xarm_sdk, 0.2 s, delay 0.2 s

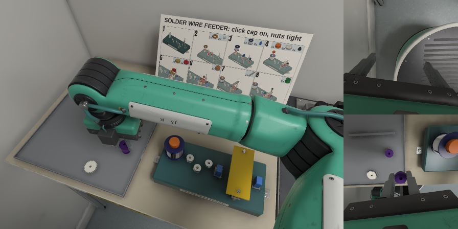R 470 -1 983, 0 0 -100, 4 -100 0, 26. L 185 247 432, 16 -1 -99, -20 -98 -2, 110. Camera 262 -185 1434, 58 16 -80, 22 -97 -3
right.set_servo_cartesian([470.2, -0.9, 983.3, 179.8, 0.2, 2.1])
right.set_gripper_position(197)
left.set_servo_cartesian([184.8, 246.9, 432.3, -178.7, -8.9, -11.7])
left.set_gripper_position(850)

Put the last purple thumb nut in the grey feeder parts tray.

right.set_servo_cartesian([463.4, 31.9, 895.6, 180.3, 0.1, -5.0])
right.set_gripper_position(0)
left.set_servo_cartesian([184.8, 247.0, 432.3, -178.7, -8.9, -11.8])
